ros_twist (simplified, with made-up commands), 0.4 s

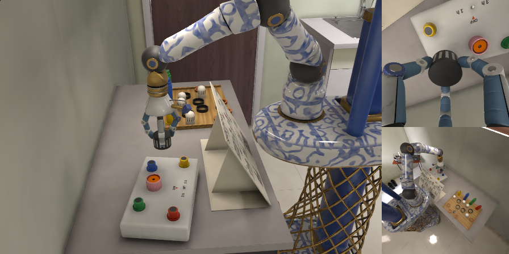R 544 133 982, 0 -1 -100, 84 54 -1, 48, tips 0 -32 146, 27 16 146, -28 17 146. Base. Camera 494 1039 1552, -4 -86 -51, -100 6 -3

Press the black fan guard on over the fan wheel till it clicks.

twist: {linear: {x: 0.067, y: 0.178, z: -0.069}, angular: {x: 0.00, y: 0.00, z: 0.00}}
gripper: {position: 0.033}
thumb: {thumb_x: 0.000, thumb_y: 0.000, thumb_z: 0.000}
index: {index_x: 0.000, index_y: 0.002, index_z: 0.002}
middle: {middle_x: -0.001, middle_y: -0.003, middle_z: 0.000}
cmd_vel: {linear: {x: 0.000, y: 0.000}, angular: {z: 0.000}}
